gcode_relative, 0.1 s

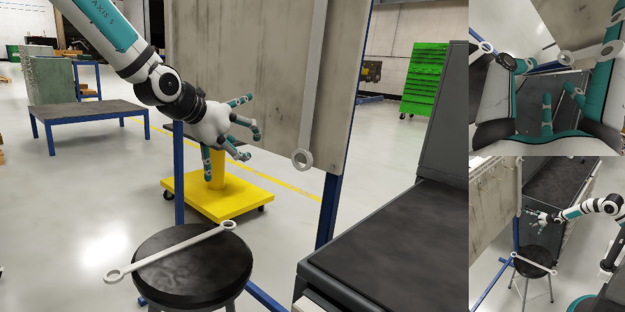R 168 794 999, 5 83 -56, 100 -4 4, 64, tips 0 -40 147, 113 -37 129, 23 32 147, -24 33 146, -111 -36 131. Camera 680 305 1212, -70 64 -33, 66 75 4

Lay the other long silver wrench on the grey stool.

G91 G1 X9.6 Y6.2 Z20.2 A4.0 B-0.1 C0.2 S64.1
